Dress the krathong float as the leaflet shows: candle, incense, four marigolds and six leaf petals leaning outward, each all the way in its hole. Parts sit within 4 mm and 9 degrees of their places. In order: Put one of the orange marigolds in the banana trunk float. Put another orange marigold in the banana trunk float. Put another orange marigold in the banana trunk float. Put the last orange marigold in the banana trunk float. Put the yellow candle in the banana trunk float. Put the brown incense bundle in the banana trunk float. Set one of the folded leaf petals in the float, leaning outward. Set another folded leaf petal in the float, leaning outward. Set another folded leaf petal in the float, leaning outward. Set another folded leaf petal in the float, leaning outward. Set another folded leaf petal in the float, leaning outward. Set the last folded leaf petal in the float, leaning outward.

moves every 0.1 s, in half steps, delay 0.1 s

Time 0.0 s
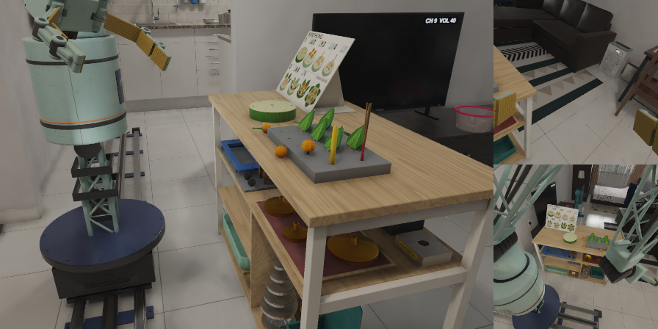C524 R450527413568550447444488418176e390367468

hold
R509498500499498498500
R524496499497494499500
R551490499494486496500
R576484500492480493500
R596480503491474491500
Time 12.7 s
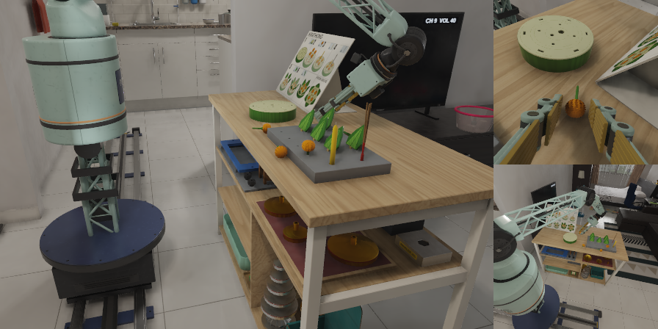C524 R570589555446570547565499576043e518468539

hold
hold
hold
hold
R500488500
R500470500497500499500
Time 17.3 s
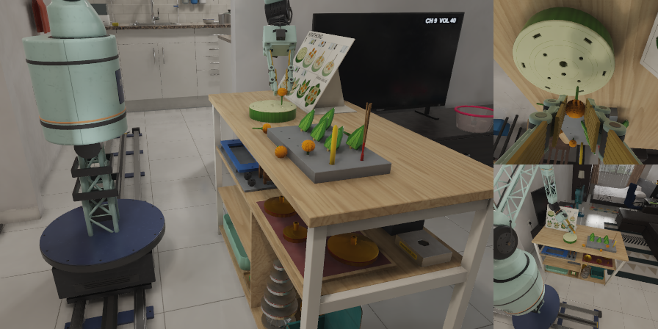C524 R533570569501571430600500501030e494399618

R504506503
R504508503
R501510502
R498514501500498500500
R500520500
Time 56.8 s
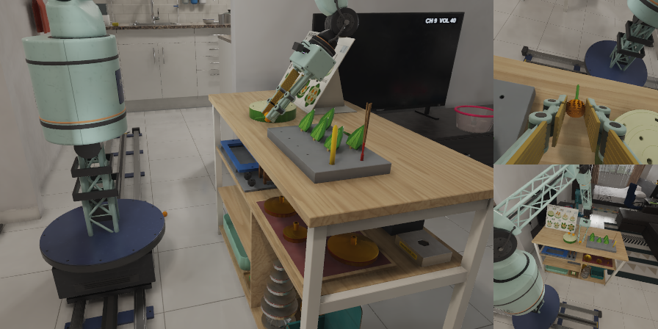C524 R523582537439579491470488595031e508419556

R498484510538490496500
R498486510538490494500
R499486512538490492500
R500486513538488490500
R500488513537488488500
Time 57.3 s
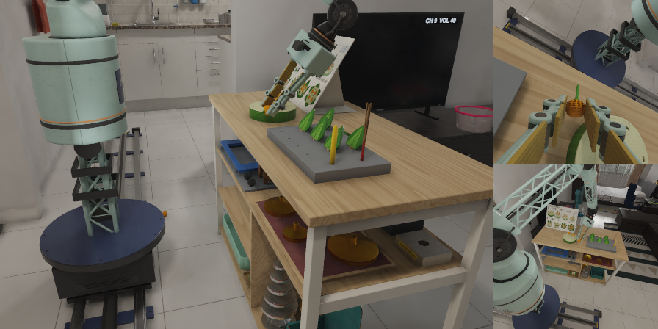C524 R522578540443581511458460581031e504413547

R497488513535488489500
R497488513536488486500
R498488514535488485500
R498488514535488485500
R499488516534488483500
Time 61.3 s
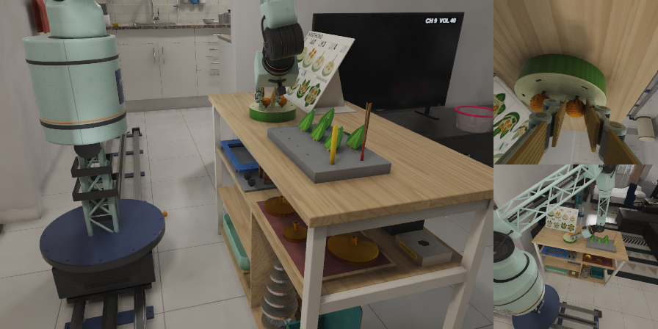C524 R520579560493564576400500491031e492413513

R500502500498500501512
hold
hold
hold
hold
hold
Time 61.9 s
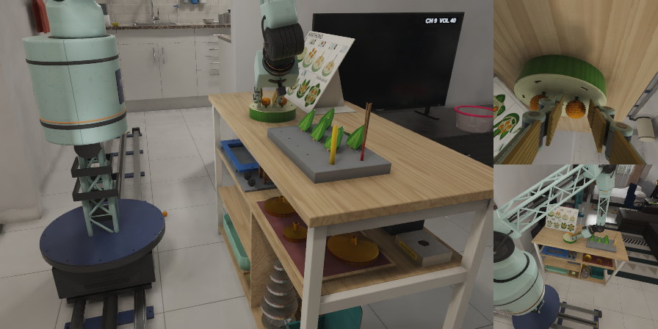C524 R520579560493564576400500491043e492413513

R499494498
R501480493
R501460484
R499442476
R486434485501500502503
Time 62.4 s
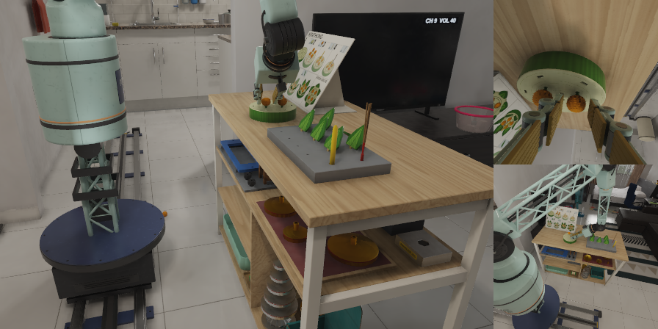C524 R520575559493565576400500491043e490409513

R468438507502502504500
R448454535501502511500
R430470560503504519500
R423482575504508525500
R421486578502510530500
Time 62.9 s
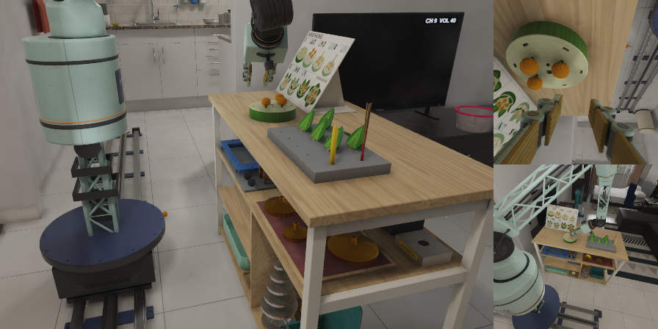C524 R509561564491564576400493494046e483395516

R420488581500510536500
R420490581499510538500
R419490579499508538500
R421490578497508538500
R422490580495508538500
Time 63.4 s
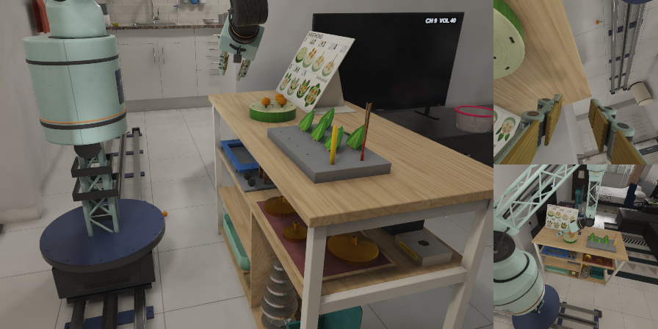C524 R487558585481561577407464507046e484390528

R421492583492506538500
R423494584491504536500
R423496584491502536500
R423498584489500535500
R424500585485496532500
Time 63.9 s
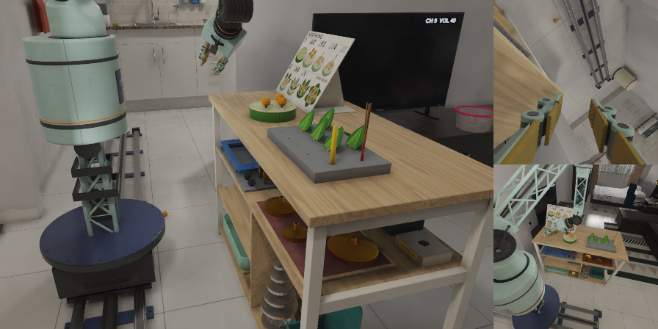C524 R464556609465559573427435518046e489388551

R425500587483494529500
R430504587482494527500
R431506586483492524500
R434506583483490520500
R439506578481490516500
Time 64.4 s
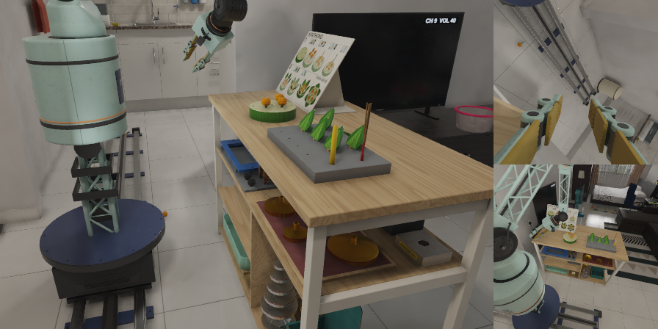C524 R444556632447560560443423527046e492387585

R441508574482490513500
R447510572483490511500
R448510571483490506500
R449510573484490504500
R451512572484490504500
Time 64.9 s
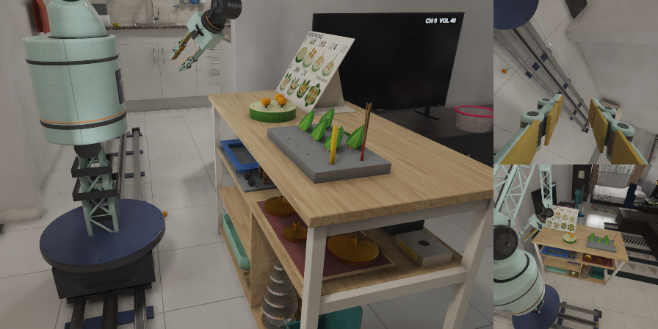C524 R430558650437564544447423535046e487387613

R453514571483492502500
R449514573485492501500
R449516573486492498500
R450522574486494498500
R450530574486496498500
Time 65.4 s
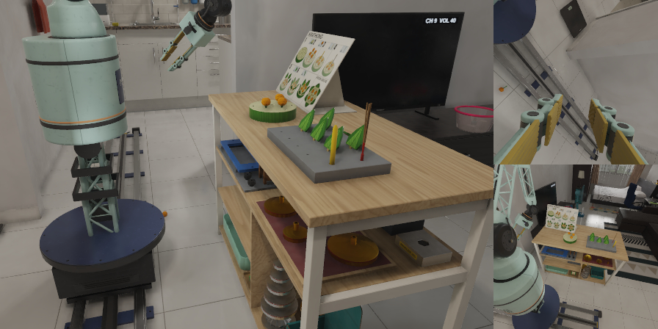C524 R416562669432569527444429543046e472386646

R449544577483498497500
R448556580481498498500
R451568576480502497500
R457578566480506497500
R464588556480510497500
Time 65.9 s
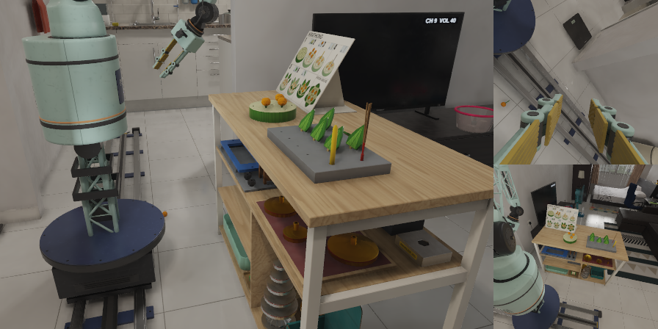C524 R402575689433573510441439553046e455395677

R472596550480514497500
R477602543479516495500
R482606536479520495500
R488610529479522495500
R494612519479524493500
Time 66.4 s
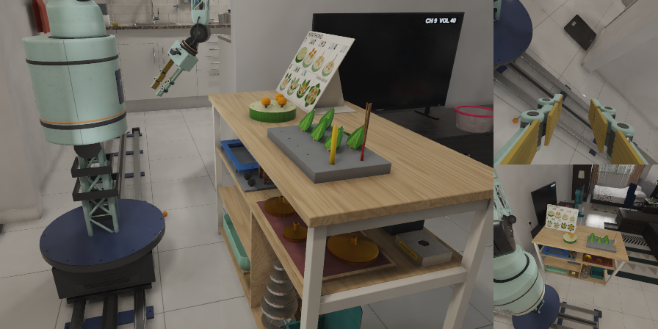C524 R394601702435576500447454571046e448419700

R496614515479524493500
R499614512480526492500
R503614505479526490500
R504612500479528490500
R506614499479528490500
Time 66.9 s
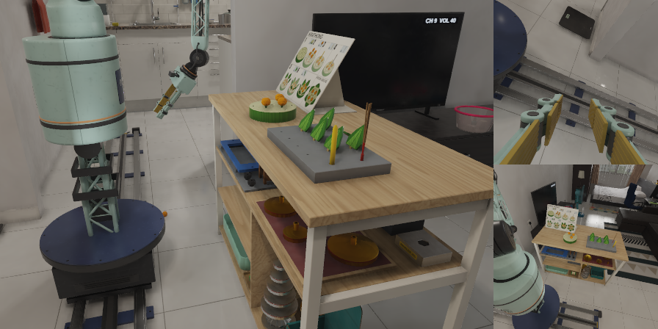C524 R393631705437578496463474589046e447448711

R508614498479528490500
R508614498482526491500
R510612497486524489500
R510614497490520489500
R510612497494516492500
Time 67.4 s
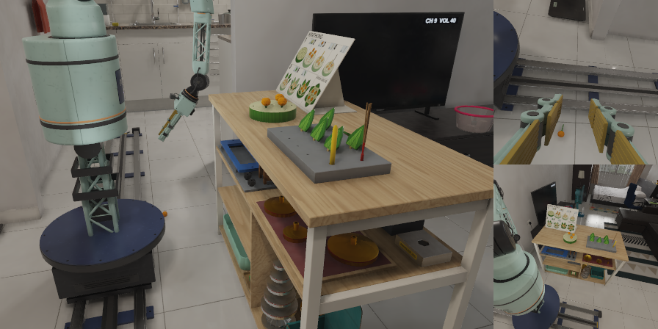C524 R394662705440580494484495599046e448477715

R510614497496512493500
R510612497
R507612496502504495500
R507612496
R508614498
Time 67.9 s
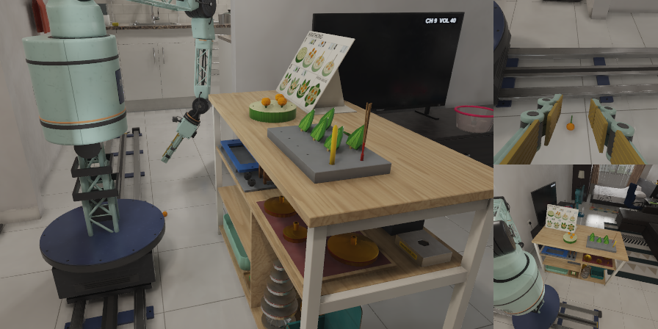C524 R396693703441581494492502600046e449506713

R508610498
R506598499
R506580499
R505556502
R503532501
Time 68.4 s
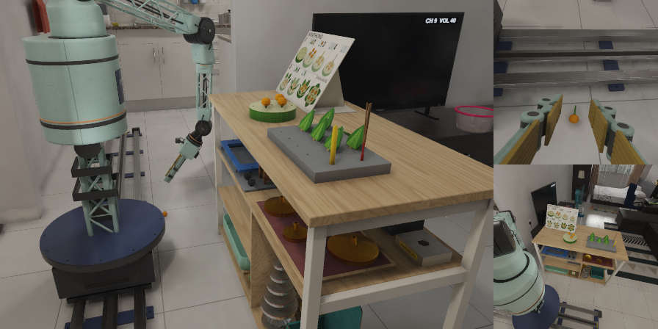C524 R398720702441581494492502600046e447534707

R504512503
R502504499
hold
hold
R500502500
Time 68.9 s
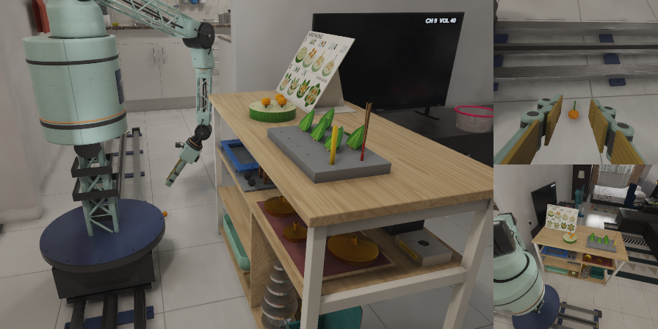C524 R398724702443582496493500600046e446537706

R500510500e500510500
R500522500e500522500
R500534500e500536500
R500544500e499546498
R500550500e498550496
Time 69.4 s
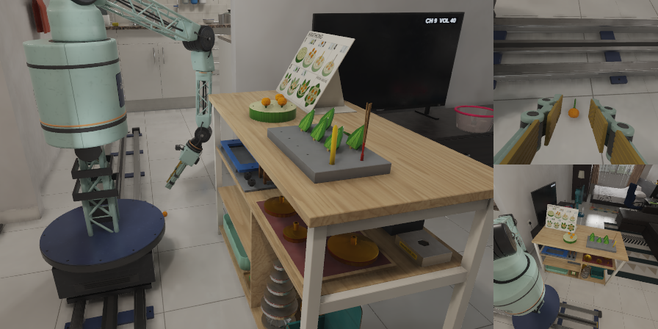C524 R398729703443582496493500600046e446541706

R500544500e499544498
R500538500e500538500
R501536502e501534502
R500540500e500540500
R500538500e500538500
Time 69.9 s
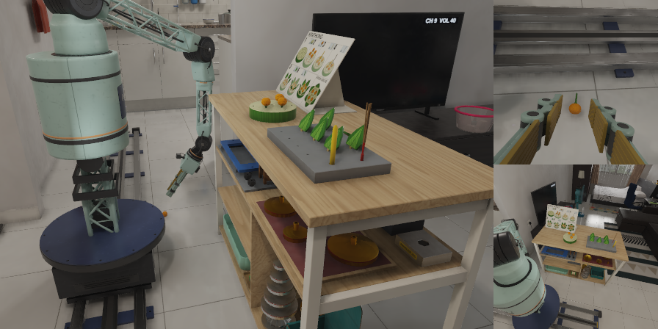C524 R398742703443582496493500600046e446556705

R500538500e500538500
R501538502e500538500
R500536500e500536500
R500534500e501532502
R500538500e501538502
